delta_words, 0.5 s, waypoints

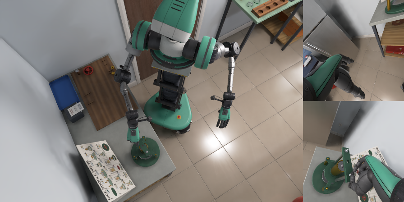R -162 1338 292, -1 100 1, 0 1 -100, 3, tips 17 33 107, 18 58 108, 6 44 67, -10 42 60, -21 40 54. L 418 1489 470, 0 100 2, 17 -2 98, 96, tips 15 12 123, 21 -101 126, 4 -106 126, -13 -107 122, -28 -104 102. Base. Camera 1609, -5 92 39, 100 5 0

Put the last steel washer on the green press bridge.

R left 1 down 1 close 3t500502499i501497498m500500500r500500500l500501499 L right 0t500500500i500496499m500500500l500500500 B500500500
